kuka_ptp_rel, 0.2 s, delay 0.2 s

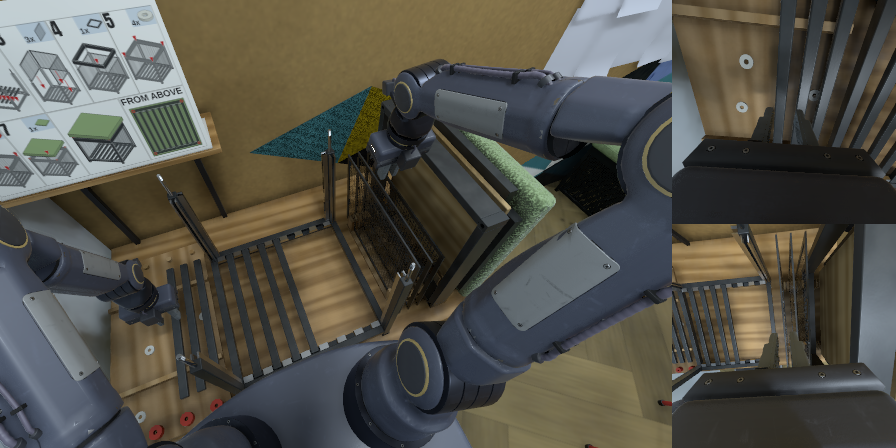R joints 13 3 9 108 -24 54 5, 427 -305 416, 26 -2 -97, 0 -100 2, 16. L joints 1 54 -19 103 -12 20 0, 444 271 95, 0 0 -100, 0 -100 0, 30. Torso joints 578. Base. Camera 40 -27 881, 53 -22 -82, -38 -92 0

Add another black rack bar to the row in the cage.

L: PTP_REL {A1 0.15, A2 0.11, A3 0.02, A4 -0.08, A5 -0.02, A6 -0.08, A7 -0.08}
